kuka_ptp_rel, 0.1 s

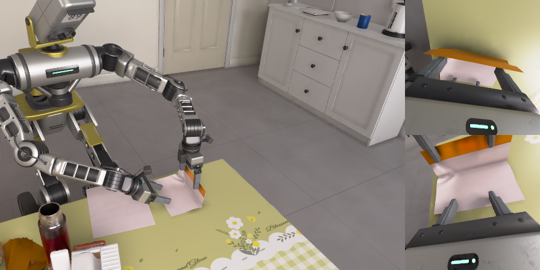R joints 45 -4 -54 50 -101 43 -59, 525 162 16, 18 82 -55, 98 -22 0, 72. L joints 65 35 -66 68 68 -90 -75, 546 262 67, 0 0 -100, 97 -23 0, 110. Torso joints 105. Camera 1303 -390 846, -63 58 -51, 64 76 8

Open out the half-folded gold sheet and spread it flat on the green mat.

L: PTP_REL {A1 -0.78, A2 -0.17, A3 -0.07, A4 -1.56, A5 -0.32, A6 1.33, A7 -1.25}
